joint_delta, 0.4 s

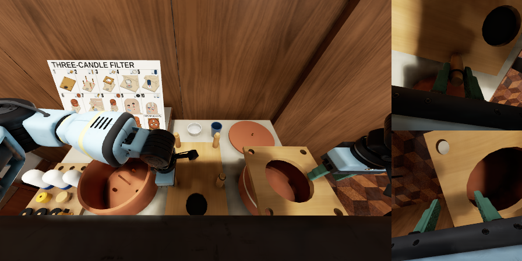R joints 104 90 -80 138 -90 90 -132, 315 -379 177, 0 -1 -100, 1 100 -1, 65. L joints 108 30 -104 126 75 -79 10, 345 88 77, 1 -1 -100, -100 -4 -1, 26. Torso joints 432. Base. Head 0 51. Camera 176 0 556, 63 0 -78, 0 -100 0

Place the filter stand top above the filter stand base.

R462495475490453458492500 L505502506504508496501515 B500500500
